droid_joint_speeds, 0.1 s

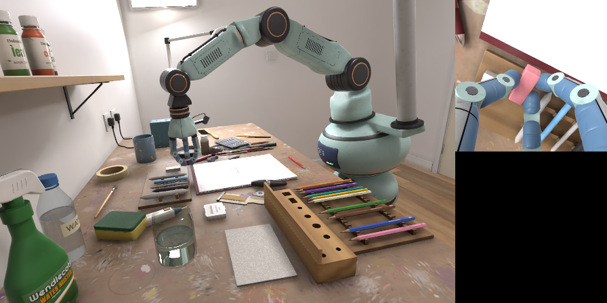R joints -12 47 62 -9 64 -71, 597 108 58, -3 -11 -99, 4 99 -11, 14, tips 0 -20 150, 11 7 148, -10 7 148. Torso joints 194. Base. Camera 591 906 328, -15 -94 -30, -98 18 -7

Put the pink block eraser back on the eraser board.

[0.03, 0.38, -0.78, 0.00, 0.52, -0.29, 1.00, 0.000, 0.000, 0.000, 0.000, 0.000, 0.000, 0.000, 0.000, 0.000, 0.000, 0.000, 0.000, 0.00]
